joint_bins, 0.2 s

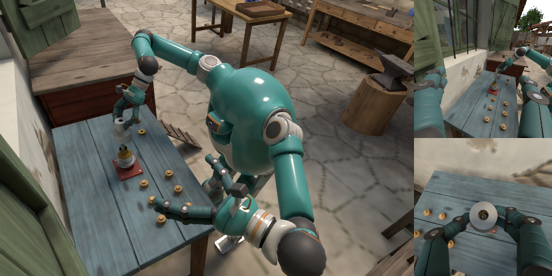R joints 104 77 -64 131 -106 75 -22, 489 -145 243, 60 18 -78, 26 -96 -2, 38, tips 0 -28 145, 12 28 147, -12 27 146. L joints 53 65 30 83 -54 90 -123, 471 359 452, 35 -93 -7, -93 -36 2, 126, tips 0 75 145, 12 -74 147, -12 -74 147. Torso joints 450. Base. Camera 612 625 852, -41 -61 -68, -86 51 6

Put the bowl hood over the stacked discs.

128 119 125 117 131 133 123 47 128 128 128 128 128 128 128 128 128 128 128 128 128 128 128 128 255 128 128 128 128 128 128 128 128 128 128 128 128 128
